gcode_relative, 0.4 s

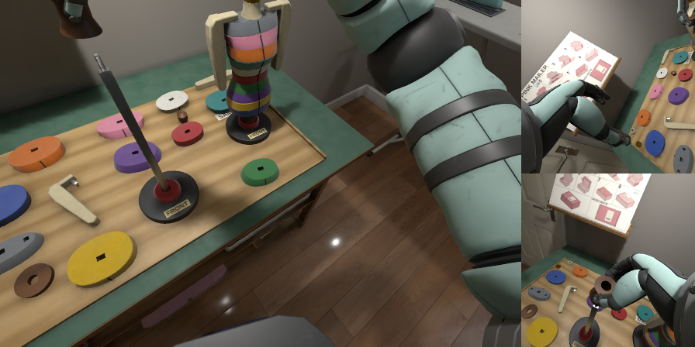R 493 91 400, -18 45 -87, 93 37 -1, 21, tips 13 20 104, 17 53 105, 4 54 105. L 423 367 462, 17 -2 -98, -98 9 -18, 69, tips 12 2 104, 18 -80 106, 3 -80 106. Base. Head -14 43. Camera 190 -18 507, 53 -18 -83, -24 -97 6

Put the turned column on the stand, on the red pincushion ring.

T1 G91 G1 X-0.2 Y1.8 Z-9.4 A0.4 B0.0 C0.2 S6.9
T1 M100 (thumb) -1.3 -3.8 2.0
T1 M100 (index) 0.5 2.7 1.8
T1 M100 (middle) 0.5 1.0 0.0
T2 G91 G1 X0.2 Y-0.4 Z0.0 A0.0 B0.0 C0.0 S69.6
